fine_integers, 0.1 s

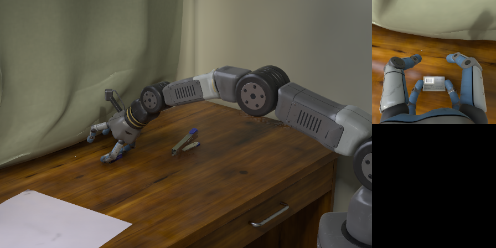R 580 -417 37, 60 -43 -67, -80 -31 -52, 68, tips 0 -40 123, 40 0 123, 0 42 123, -41 0 123. Camera 437 1030 631, -4 -94 -35, -100 4 -1
58031,-41685,3712,-21568,18090,-12398,6844,0,-4013,12284,4039,0,12302,0,4170,12325,-4100,0,12294

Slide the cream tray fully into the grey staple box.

59486,-41801,3816,-21329,17731,-13118,6591,0,-4028,12284,4073,0,12305,0,3867,12323,-3880,0,12235
